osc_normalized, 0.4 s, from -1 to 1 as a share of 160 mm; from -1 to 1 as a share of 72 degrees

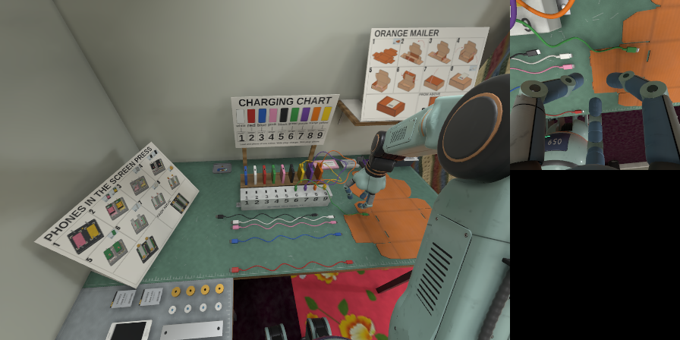R 410 -229 139, 0 -6 -100, -61 -79 4, 33, tips 0 -25 147, 21 13 147, -21 12 147. Base. Camera 55 201 695, 70 -8 -71, -12 -99 0

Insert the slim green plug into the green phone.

[0.016, -0.364, -0.373, 0.009, -0.014, -0.384, 0.52, 0.000, 0.000, 0.000, 0.000, 0.000, 0.000, 0.000, 0.000, 0.000, 0.000, 0.000, 0.000]
